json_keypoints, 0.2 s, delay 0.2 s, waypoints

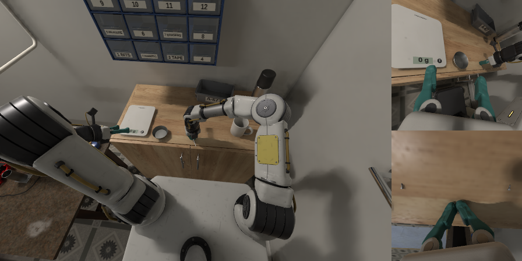R 415 61 13, 1 0 -100, 33 -94 0, 0. L 341 373 157, 63 -52 -58, -35 -85 39, 72. Camera 12 8 694, 55 5 -83, 9 -100 0
{"right": {"points": [413.5, 60.9, 132.6, 411.2, 70.4, 12.6, 417.9, 51.6, 12.7]}, "left": {"points": [266.1, 435.7, 226.7, 325.2, 334.0, 174.7, 357.2, 412.6, 139.0]}}

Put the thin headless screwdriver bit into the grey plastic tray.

{"right": {"points": [398.7, 55.6, 128.6, 397.2, 65.2, 8.6, 400.8, 45.6, 8.6]}, "left": {"points": [266.7, 435.6, 227.6, 325.7, 334.0, 175.5, 357.8, 412.6, 139.9]}}
